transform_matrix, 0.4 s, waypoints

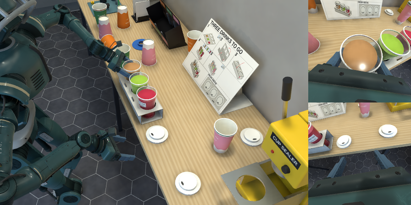R 434 -282 973, 74 21 -64, 28 -96 1, 85. L 505 209 951, 77 -26 -58, -32 -95 1, 83. Base. Camera 432 -986 1927, 11 70 -71, 99 -15 0
right matrix: 0.612 0.283 0.739 0.434 0.186 -0.959 0.213 -0.282 0.769 0.007 -0.639 0.973; gripper: 0.085
left matrix: 0.555 -0.318 0.768 0.505 -0.178 -0.948 -0.264 0.209 0.812 0.010 -0.583 0.951; gripper: 0.083
base: 0.000 0.000 0.000

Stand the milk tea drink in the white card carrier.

right matrix: 0.610 0.291 0.737 0.452 0.191 -0.957 0.220 -0.259 0.769 0.007 -0.639 0.966
left matrix: 0.555 -0.318 0.769 0.504 -0.178 -0.948 -0.264 0.210 0.813 0.010 -0.582 0.952; gripper: 0.096
